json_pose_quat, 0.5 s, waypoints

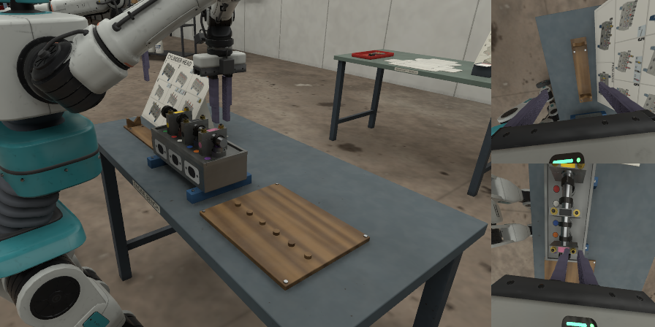R 446 -160 193, 0 0 -100, 98 -21 0, 22. L 443 324 214, 0 0 -100, 99 -15 0, 128. Base. Camera -178 -865 504, 65 63 -43, 70 -71 1
{"right": {"position": [0.446, -0.160, 0.193], "rotation": [0.001, -0.779, -0.627, 0.002], "gripper": 0.022}, "left": {"position": [0.443, 0.324, 0.214], "rotation": [0.001, 0.760, 0.650, 0.001], "gripper": 0.128}, "base": [0.000, 0.000, 0.000]}

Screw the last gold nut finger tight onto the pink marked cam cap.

{"right": {"position": [0.412, -0.197, 0.239], "rotation": [0.000, -0.695, -0.719, -0.001], "gripper": 0.062}, "left": {"position": [0.443, 0.324, 0.215], "rotation": [0.001, 0.760, 0.650, 0.000]}}
